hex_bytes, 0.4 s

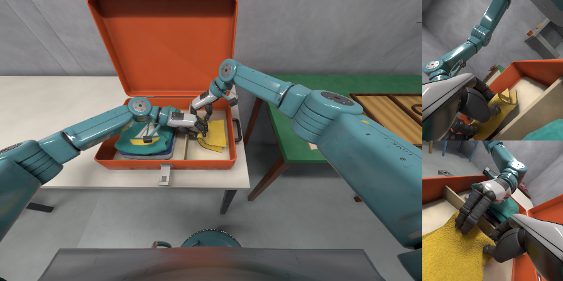R -36 433 414, 0 100 -4, -100 0 0, 4, tips 19 39 123, 21 60 126, 4 57 125. L -41 434 337, 49 87 5, -87 49 1, 6, tips 14 -40 123, 20 -61 126, 3 -60 126. Base. Head 0 54. Camera 492, 0 81 58, 100 0 0

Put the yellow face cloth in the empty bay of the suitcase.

800800800800800800D0B7DB74A8238078738127FE85B812800800800800800800D2A7FD8AF82280F7A08108047C080A800800800800800
